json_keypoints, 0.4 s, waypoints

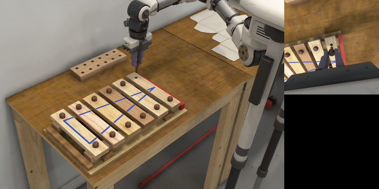R 602 245 147, 1 -1 -100, 0 -100 1, 19. Base. Camera -293 1127 994, 54 -56 -63, -69 -72 4
{"arm": {"points": [601.1, 245.9, 266.8, 601.9, 264.8, 146.6, 601.8, 225.3, 146.9]}, "base": [0.0, 0.0, 0.000]}

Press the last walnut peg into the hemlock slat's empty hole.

{"arm": {"points": [603.3, 246.2, 245.4, 603.3, 255.9, 125.3, 603.4, 235.5, 125.4]}, "base": [0.0, 0.2, 0.000]}
